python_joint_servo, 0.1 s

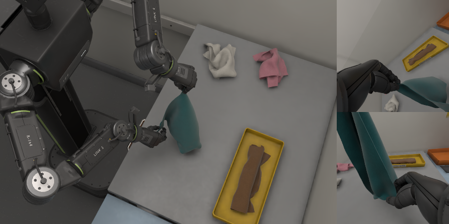R joints 79 49 -106 124 23 -44 134, 472 -40 984, 2 72 -70, 97 -18 -16, 5, tips 13 31 104, 20 48 106, 5 48 105, -8 33 56, -18 32 50. L joints 139 5 -124 89 103 -75 83, 536 17 1229, -5 17 -98, -96 -27 0, 0, tips 12 -33 105, 21 -40 105, 4 -39 105, -9 -36 47, -18 -35 43. Torso joints 794. Base. Camera 737 -531 2172, -20 42 -88, 91 42 -1
right.servo_j([1.376, 0.854, -1.848, 2.162, 0.403, -0.760, 2.340])
right.gripper.move(0.005)
right.move_thumb(0.013, 0.031, 0.104)
right.move_index(0.020, 0.048, 0.106)
right.move_middle(0.005, 0.048, 0.105)
right.move_ring(-0.008, 0.033, 0.056)
right.move_little(-0.018, 0.032, 0.050)
left.servo_j([2.421, 0.079, -2.172, 1.550, 1.794, -1.308, 1.457])
left.gripper.move(0.000)
left.move_thumb(0.012, -0.033, 0.105)
left.move_index(0.021, -0.040, 0.105)
left.move_middle(0.004, -0.039, 0.105)
left.move_ring(-0.009, -0.036, 0.047)
left.move_little(-0.018, -0.035, 0.043)
torso.move(0.794)
base.move(0.000, 0.000, 0.000)

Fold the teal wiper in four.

right.servo_j([1.383, 0.854, -1.847, 2.162, 0.414, -0.760, 2.336])
right.gripper.move(0.004)
right.move_thumb(0.012, 0.031, 0.104)
right.move_ring(-0.008, 0.034, 0.055)
right.move_little(-0.017, 0.032, 0.050)
left.move_thumb(0.013, -0.045, 0.101)
left.move_index(0.019, -0.034, 0.103)
left.move_middle(0.004, -0.033, 0.103)
